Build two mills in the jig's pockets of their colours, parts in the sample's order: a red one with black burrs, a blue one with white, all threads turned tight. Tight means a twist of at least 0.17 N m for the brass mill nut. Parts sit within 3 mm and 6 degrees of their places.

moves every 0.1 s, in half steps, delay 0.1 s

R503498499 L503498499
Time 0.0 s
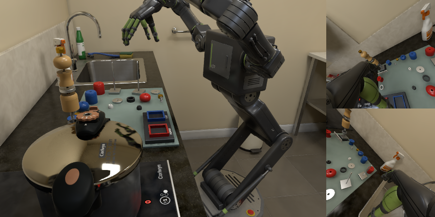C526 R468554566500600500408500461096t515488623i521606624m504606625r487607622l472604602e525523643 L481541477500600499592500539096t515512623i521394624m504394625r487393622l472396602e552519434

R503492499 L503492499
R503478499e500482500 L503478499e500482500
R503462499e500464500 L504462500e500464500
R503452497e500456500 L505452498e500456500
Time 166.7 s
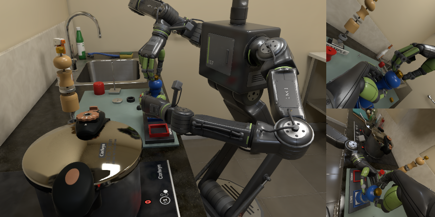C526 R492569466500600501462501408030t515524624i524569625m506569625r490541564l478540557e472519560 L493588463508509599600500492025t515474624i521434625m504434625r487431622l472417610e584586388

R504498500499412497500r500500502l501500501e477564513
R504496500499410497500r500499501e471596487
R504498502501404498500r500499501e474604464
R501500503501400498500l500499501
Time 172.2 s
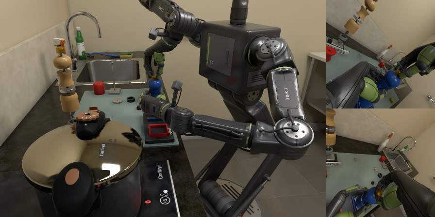C526 R492569466500600500426500568016t514529624i524560625m506561626r490543556l478542551e490507518 L493587462508508599600501492025t515474624i521434625m504434625r487430622l472417610e584587388

R500494504501438498500t500497500i500503500m500503500e515454535
R500498504504408497500t500496500i500505500m500506500e502460557
R502500505504396497500t500495499i500508500m500509499r500498504l500498503
R502502505502394496500t500497499i500507500m500506499r500499504l500499503
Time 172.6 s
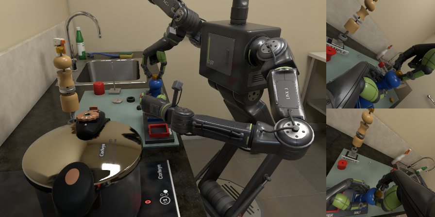C526 R492569466500600500402500522026t514524625i524564625m506565626r490543556l478542551e491500526 L493587463508509599600501492025t515474624i521434625m504434625r487430622l472417610e584587388

R501502503502394496500t501498500m501503500r500498507l501498505
R504502502501392498500t501502500m501500500l501499502
R505500503501392498500r500501503l500500502
R505500503502394496500r500500502l500500502
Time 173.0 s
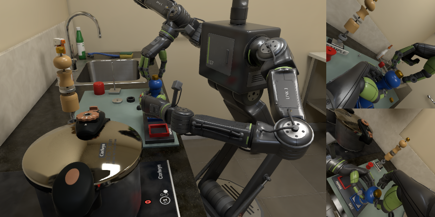C526 R492569466500600500417500444032t515523624i524569625m506570625r490540563l478540555e480506545 L493588463508509599600501492025t515474624i521434625m504434625r487431622l472417610e584587388

R504500502502398496500r500500502
R503500504502406496500
R503500504502410496500r500500501l501500502e478554538
R504500500499414497500e477564513
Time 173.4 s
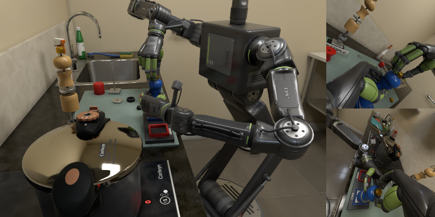C526 R492569466500600501478501402031t515524624i524569625m507570625r490541565l478540557e472519560 L493588463508509599600500492025t515474624i521434625m504434625r487431622l472417610e584587388

R503498499499412497500e471596487
R502500501501406498500l500499501e474606464
R502500501501398498500
R504498502501394498500
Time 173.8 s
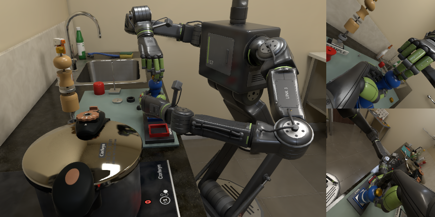C526 R492569466500600500544500410031t515524624i524570625m507570625r490540566l479539559e467537558 L493588463508509599600500492025t515474624i521434625m504434625r487431622l472417610e584586388

R504496502500398500500
R504498502500438500500
R504498502500478500500
hold
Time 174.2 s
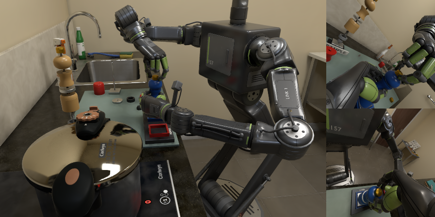C526 R493569466501600500587499450031t515524624i524570625m507570625r490540566l478539560e467545544 L493588462508508599600501492025t515474624i521434625m504434625r487431622l472417610e584586388

R500498504
hold
hold
hold
R499498502
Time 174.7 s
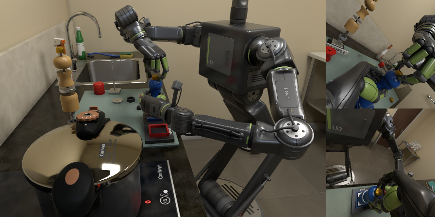C526 R492569466500600500587500450031t515524624i524570625m507570625r490540566l478539560e467545544 L493588463508509599600501492025t515474624i521434625m504434625r487431622l472417610e584586388

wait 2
Lt500471490r501504499
hold
Rt500504500i500495500m500495500
hold
Ri500495500m500495500
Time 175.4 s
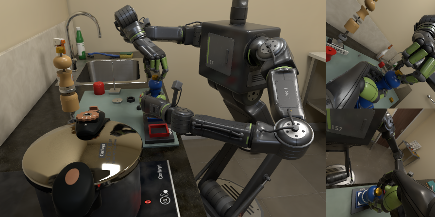C526 R492569466500600500587500450026t515526624i524567625m507567625r490540566l478539560e467545544 L493588463508509599600500492025t515474624i521434625m504434625r488431622l472417610e584586388

Rt500503500i500495500m500495500
Rt500503500i500495500m500495500
Rt500503500i500499500m500495500
Ri500498499m500498499
R501500503t500506498i499496498m499497498r500500498l501501498
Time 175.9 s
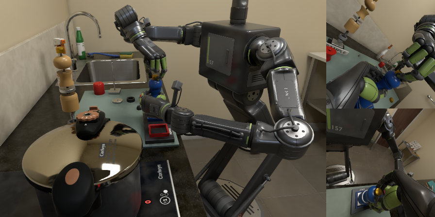C526 R492569465500600500587500450019t515528624i524563626m507562626r490540566l478539560e467545544 L493588463508509599600500492025t515474624i521434625m504434625r488431622l472417610e584586388

R501500503500508500500i499496499r500500497
R503498504499520502500t501508498i499494499m500496499r500500497l501500497
R502498505499544502500t501509498r500500497l500500498
R500500504499576502500t502510498m500495499r500500497l500500498e498474560
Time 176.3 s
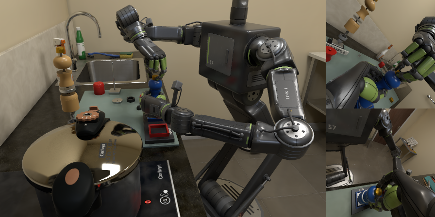C526 R492569465500600500580500440017t514529624i524562625m506561625r490540563l479539557e466544546 L493588463508508599600500492025t515474624i521434625m504434625r488431622l472417610e584586388

R500500504499594502500t502511497i499494498m500495498r500500497l500500498
R502500505499596502500t503512497i499493498r500501497l501501498
R501500503497594501500t503514497i499492498m500495498l501501498
R501500503497594501500t503515496m499494498r500501498l500501498
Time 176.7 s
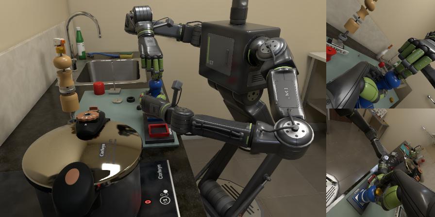C526 R492569466500600500524500403016t514530624i524561625m507560625r490541559l479540554e467537558 L493587463508509599600500492025t515474624i521434625m504434625r488431622l472417610e584587388

R501498503499594502500t503516495i498492497r500501498 Lt502471490r500503500
R501498503499594502500t503517495i498491497m499493497l500501499
R502498501498598504500e517442450
R500496500498602504500t503516495m500495498r500501499l500501499
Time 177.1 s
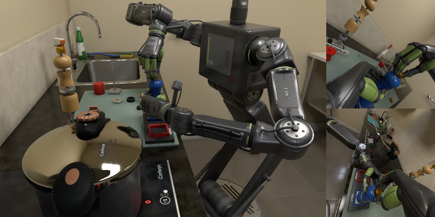C526 R492569466500600500455500411015t514530624i524561625m506559625r490542557l478541552e469526558 L493588463508509599600500492025t515474624i521434625m504434625r488431622l472417610e584587388

R500496500497602501500t504517495i498490497m500495498e530442421
R499494502497602501500r500501499l500500499
R499494502498602504500
R499494502498602504500t504518494i497490496e553450415
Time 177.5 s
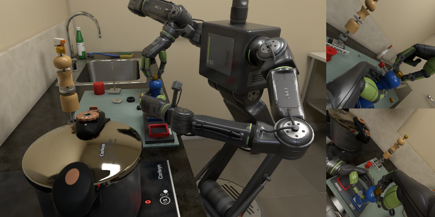C526 R492569466500600500403500476014t514530624i524561626m505558625r490543556l478542551e478513537 L493588462507508599600500492025t515474624i521434625m504434625r488431622l472417610e584586388

R498494504499604502500e571434424
R498494504499606502500e578438433
R498492504498596504500
R499492502499560502500t507518494
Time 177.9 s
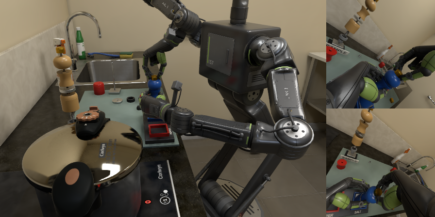C526 R493570466500600500409500542014t512530624i523561625m505558625r490543556l478542551e489502525 L492588462507508599600500493025t515473624i521433625m504433626r488430622l472417610e584586388

R497494501498522499500 Li499518495m501516492r500505499
R498494504
hold
hold
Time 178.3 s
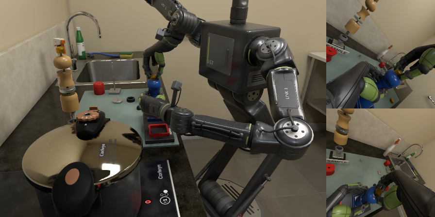C526 R492570466500600500418500557014t512530624i523561625m505558625r490543556l478542551e492502521 L492587462507509599600500493025t516473624i520433626m504434625r487431622l472417610e584586388

hold
R499494502500488500500t506513497i499492498m500497499e503492506
R499494502501474498500t502504499i500498499m500499499e508480515
R501494503501468498500t499499500i500501500m500502500
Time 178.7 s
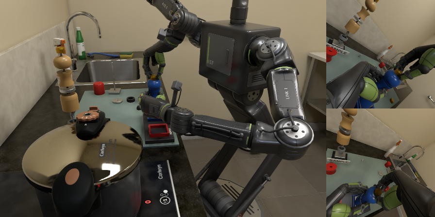C526 R492569466500600500413500549015t514529624i524561626m505558625r490543556l478542551e493500522 L492588462507509599600501493025t516473624i520433626m505434625r487430622l472417610e584586388

R501496503501468498500t499497500i500503500m500504500
R500498500499468497500t499497499i500507500m500507500 L504498505
R501498498499464497500t502497499i500507500m500509500r500498504l500500503 L504498502
R503498499501438498500t503498500r500499504l500499504 L502498501e501508503
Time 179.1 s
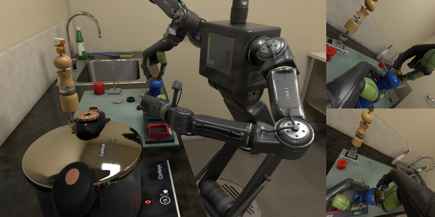C526 R492569465500600500403500525029t512523624i524567625m505566625r490542557l478542552e491499527 L493588462508509599600501492025t515474624i520434625m505434625r487431622l472417610e584586388

R504500502502412496500t503499500m501503500r500497504l501497504 Le501508503
R504500505502402496500t502500501r500499505l501498504
R503500504502400496500t501502500r500499505l500500503
R504500502502398496500r500501503l500500503
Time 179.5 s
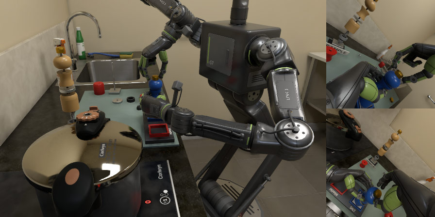C526 R492569465500600501411500455032t515522624i524569625m506569625r490540564l478539557e481504543 L493588462508509599600500492025t515474624i520434625m505434625r487431622l472417610e584588388

R504500502501400498500r500500502
R504500502501402498500
R504500502502408496500t499501500
R503500504502410496500e476556542
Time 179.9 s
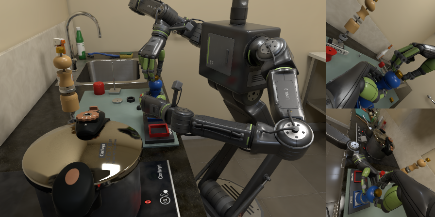C526 R492569465500600501456500410031t516523624i524569625m506569625r490540566l478539559e474514556 L493588462508509599600500492025t515474624i520434625m505434625r487431622l472417610e584588388

R504500502499410497500e475566523
R504498500499410497500e468600492
R502498501501406498500e472606467
R501500503501402498500
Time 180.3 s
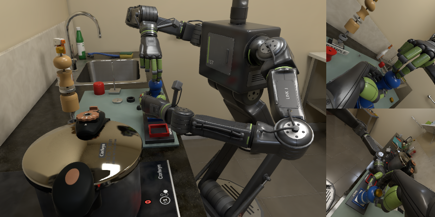C526 R492569465500600500523500403030t515524624i524569625m506569625r490540566l478539559e468530560 L493588462508509599600500492025t515474624i520434625m505434625r487431622l472417610e584587388

R504498502501398498500 Lt502471489i501516495m500514493
R504498502501398498500
R502496501500398500500
R502496501500416500500e512496430
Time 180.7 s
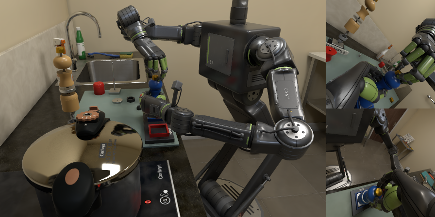C526 R492569465501600500589499454030t515524624i524569625m506569625r490540566l478539559e467544543 L493588462508509599600500492025t515474624i521434626m505434625r487431622l472417610e584587388

R504498502500458500500
R503498504501490503500
hold
hold
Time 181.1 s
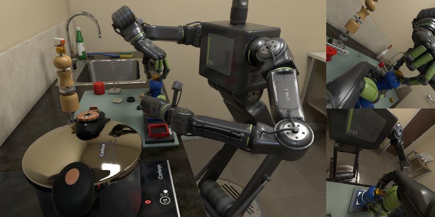C526 R492569465500600500596500471030t515524624i524569625m506569625r490540566l478539559e468543539 L493588462508508599600500492025t514474624i521434626m505434625r487431622l472417610e584588388

hold
R503498504t500504500i500495500m500496500
R503498506
R501498507i500495500m500496500
Rt500503501i500495500m500496501
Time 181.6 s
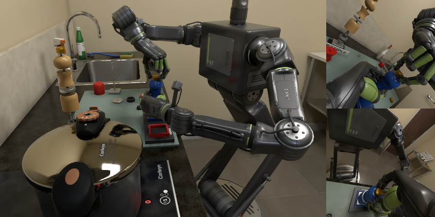C526 R493569466500600500596500471023t515528624i524565625m506566625r490540566l478539559e468543539 L493588462508508599600500492025t514474624i521434626m505434625r487431622l472417610e584587388

Rt500503501i500495500m500496501
Rt500504500i500499500m500495500
Rt500500499
Rt501513496i499492497m500494497r500500499
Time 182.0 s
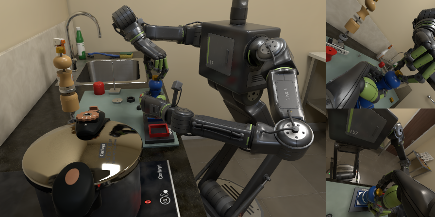C526 R492569466500600500596500471018t515529625i524563626m506562626r490540566l478539559e468543539 L493588462508508599600500492025t515474624i521434626m505434625r487431622l472417610e584588388

Rt502525492i498486496m499489495r500500497l501500497
Rt502525492i498487496 Lt503471489
Rt503523492r500500497
R503498504500502500500i497487495m500489495r500500497l501501498
R503498504500514500500t503524491l501501498
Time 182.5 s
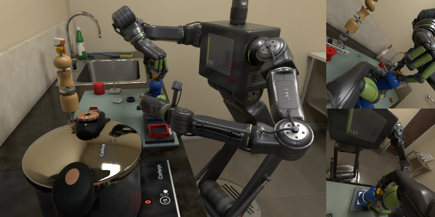C526 R492569466500600500596500471015t514531624i524561626m506561625r490540563l479539556e468543539 L493588462508509599600500492025t515474624i521434626m505434625r487431622l472417610e584587388

R501498503499530502500r500500497l500500498
R501498503499552502500t504525490i498486495l500500498
R503498504497566501500t506525490i498487495m499488494r499501497l500500498e494488555 L503498504
R503498504497546501500t508528489i498486495m499486494l500501498
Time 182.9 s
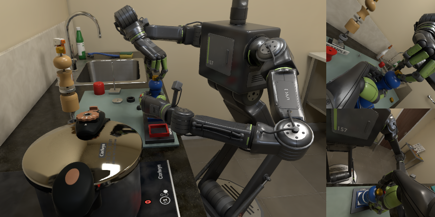C526 R493569466500600501583500444014t511531624i524560625m507562625r491540559l479540553e466541548 L493588462508508599600500492025t515474624i521434626m505434625r487431622l472417610e585587388

Rt509531487i497484494m499484493
Rr500501499l500501499
hold
R501498503r500501499l500501499
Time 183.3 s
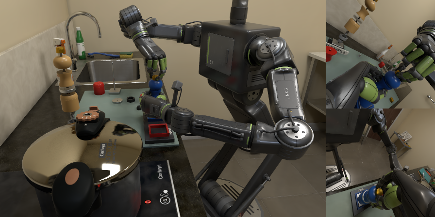C526 R493569466500600500575500434014t512532624i525560625m507561625r490541557l479541552e466541550 L493588462508508599600500492025t515474624i521434626m505434625r487431622l472417610e585587388

Rt510532486r500501499 Lt504471490m499513494
hold
hold
hold
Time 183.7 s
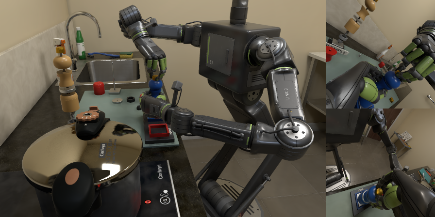C526 R492569466500600500575500434014t512532624i525560625m507561625r490542556l478542551e466541550 L493588462508508599600501492025t515474624i521434626m504434625r487431622l472417610e585587388

R503498504
hold
Rt511532486m499484492r500501500
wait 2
R503498504500514500500
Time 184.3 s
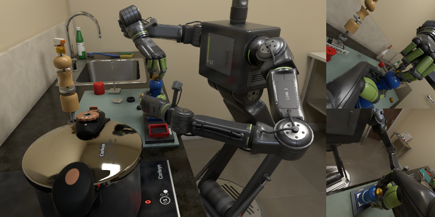C526 R492569466500600500575500434014t514531624i525560625m508561625r490543556l478542551e466541550 L493587462508508599600501492025t515474624i521434626m504434625r487431622l472417610e584588388

R503498504500532500500
R503500504499548502500
R503500504499558502500e504472536
R503498504500540500500
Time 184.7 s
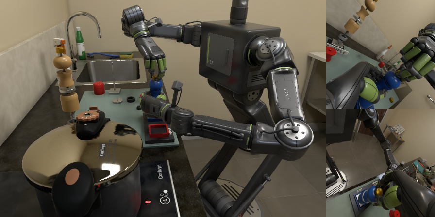C526 R493569466500600500555500416014t513531624i525560625m508561625r490543556l478542551e467538557 L493587462508508599600501492025t515474624i521434625m504434625r487431622l472417610e585588388

hold
Rt512532486i496483493
hold
hold
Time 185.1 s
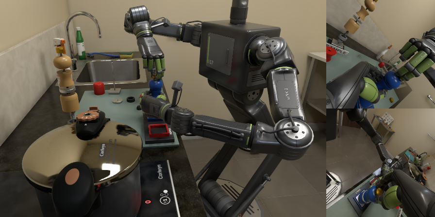C526 R493569466501600500545499411014t513531624i525560625m508561625r490543556l478542551e467537558 L493588462508508599600501492025t515474624i521434625m504434625r487431622l472417610e584588388

hold
R503498504499516502500
R501500503499532502500
R500500504501548503500
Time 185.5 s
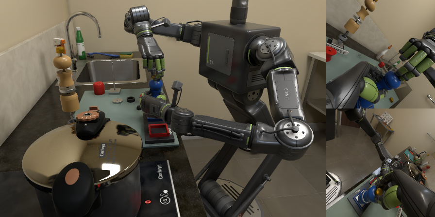C526 R493569466500600499538499407014t514531624i525560625m508561625r490543556l478542551e467535559 L493588462508508599600501492025t515474624i521434626m504434625r487431622l472417610e584588388

R500498504501558503500
R503498504500540500500t512533485
R501500503498516499500
Rt504531486i496485494m497483492
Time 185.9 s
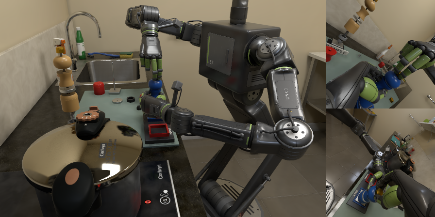C526 R493569466500600500509500400013t520532624i524558625m508562625r490543556l478542551e468531561 L493588462508508599600501492025t515474624i521434626m504434625r487431622l472417610e584588388

R498498504t497524489
Rt491512494m499490496 Lt503474490i500517494m500515493r501506498
Ri499489496
Rt492513494
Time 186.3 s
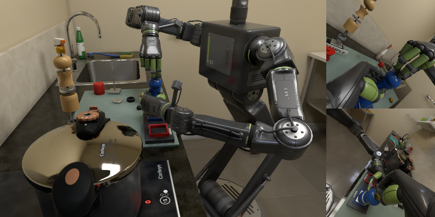C526 R493569466501600499507499400000t527550618i521554623m505552622r490543556l478542551e468531561 L493587463508508599600501492024t516472624i521434626m504433626r488431622l472417610e584588388

Ri499487495m500492496
R502498501t494510496i500488495m500494497
R508500497t493495502i501499499m500504500r500499502l501499503e503490495
R513500496502500501500t490477506i502511501m500513502r500498506l501498507e503488490
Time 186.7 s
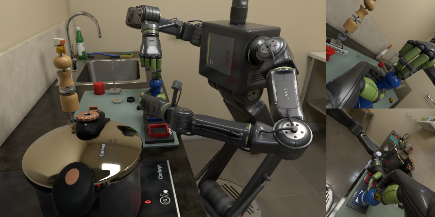C526 R493569466501600499507499400000t527550619i522555624m506551622r490543556l478542551e468531561 L493587463508508599600501492024t516472624i521434625m504433626r488431622l472417610e584588389

R518498496t490472506i501517501m500518503r500497507l500498505
R515498497t490472505i501516501m500518503r500499507 Lr500504499
R512500499t491479501l500500502 Lt501478491i499512496m501511497r499502500
Rt492483500r500500502
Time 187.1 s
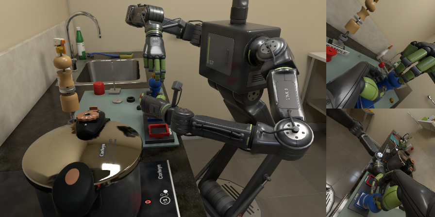C526 R497569464501600500507500400032t519526624i524573626m506572625r490540565l478540557e469529559 L492587462507508599600501493006t517460620i521441623m503436624r488435621l472417610e584588388

R503500504t494488500 Lt500491496r500502500
Rt495492500l500500501 Li500508497r500503500
Rt495495500
Lr500502499
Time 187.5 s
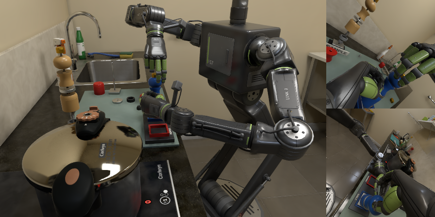C526 R497569464501600500507500400048t514512624i524574626m506574626r490540566l478540559e469528558 L492587462507509599600501493000t516452618i521444623m504437625r488438621l472417610e584587388

R500496504t497502500l501499501 Lt501494498i499507498r500503499
Rt498503500 Lt501497499i499505498m500508497r500502500
Rt498505500 Lt501496498i500506498r500501500
Rt498506500 L503498504500500500500t500503501i500502499m500505498
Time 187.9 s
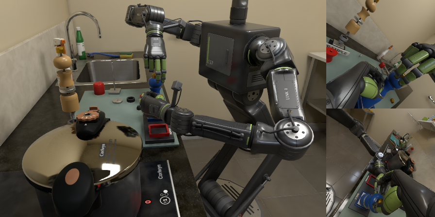C526 R497569464500600500507500400046t513513625i524574626m506574626r490540566l479539560e469528559 L492588462507509599600501493000t517453618i521444623m504437625r488439621l472417610e585587388

Rt499506500 L503498504t499511503i500497501m501503499r500499500l500499500
Rt499505499 Lt499517505i500493502m500501500r500498501
Rt500505499 Lt499516505
R501498503 Lt499512505i500499501m500502500l500499500
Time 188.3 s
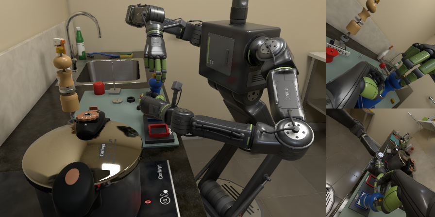C526 R497569465500600500507500400043t514517624i524574626m506574626r490540566l479539560e469528559 L492588461506509599600501494003t517457619i521439625m504439625r488438621l472416610e585587388

Lt499507503i500502500
Rt500503500 Lt501490498i500508498m500506499r500501500
Lt501490497i500506498
Lt500497499i500498500m500500499r500496500
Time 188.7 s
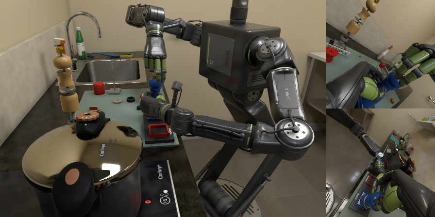C526 R497569465500600500507500400039t514520624i524574626m506574626r490540566l479539560e469529559 L492588461507509599600501493013t515467623i521442624m504437626r488438622l472415610e585587388

Lt500512501i500485502m500492500r500489501l500498500
Rt500501500 Lt500523501i500476501m500480499r500483501
Lt500525501i500478500m500483500r500481500l501498500
Rt500498500 Lm500486500r500489499
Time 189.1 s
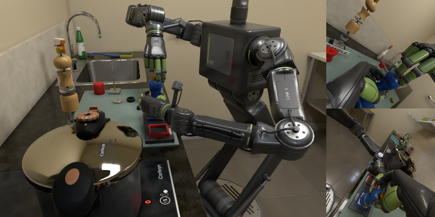C526 R497569465500600500507500400038t514521624i524574626m506574626r490540566l479539560e469529559 L492588462507509599600500493051t515486625i521420626m504421625r488421622l472412609e585587388

Lt500506500i500495500r500493499
Lt500501500
hold
hold
Rt501500500
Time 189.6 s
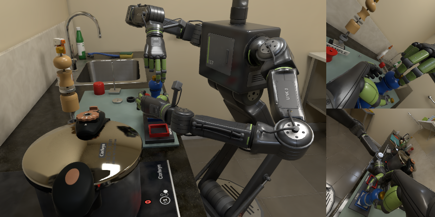C526 R497569465500600500507500400040t515520624i524574626m506574626r490540566l479539560e469529559 L492588462507509599600501493063t515492624i521415626m504415626r488414621l473412610e584587388

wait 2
R499498502500488500500t500502500i500498500m500498500 L503498504t500495500i500505500m500505500r500505500l500503500
R495498502500476500500t501510499i500494499m500495499r500500499l500501499 L503500506
R492498503500472500500t500504499i500497499m500497499r499500500l500501500 L503502506t500495500i500504500m500505500r500505500l500503500
R491498504500472500500t501511498i499494499m500494498r500501498l500500498 L503500508t500496500i500505500m500506500r500505500l500503500
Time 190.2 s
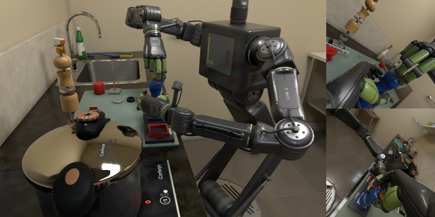C526 R496569465500600500521500402030t516526624i524570625m506571625r490540565l479539559e468532559 L493588462507509599600501493053t515488624i521419626m504419626r488419621l473416610e585588388

R494498503500472500500t499497501i500501501m500500501r500500501l500500501 L504500509500502500500t500496500i500505500m500506500r500505500l500503500
R494498503500472500500 L505500507t500496500i500505500m500506500r500505500l500503499
R492498503500472500500t499494501l500500501 Lt500496500i500505500m500506500r500505500l500503499
R492498503500474500500m500501500 Lt500496500i500506500m500506500r500505500l499504500
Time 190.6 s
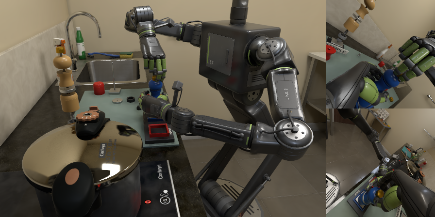C526 R494569465500600500539500408031t515524624i524571626m506570626r490540566l479539560e467535558 L493588464508509599600500492043t515484624i521425626m504426626r488424622l473420609e584588388

R496498503500484500500t500499500 Lt500496500i500506500m500506500r500505500l499506500
Lt499496500i500506500m500501500r500505500l500506500
L503498504t499496500i500506500m500500499r500499500l500505500
Lt500495500i500501500l500505500
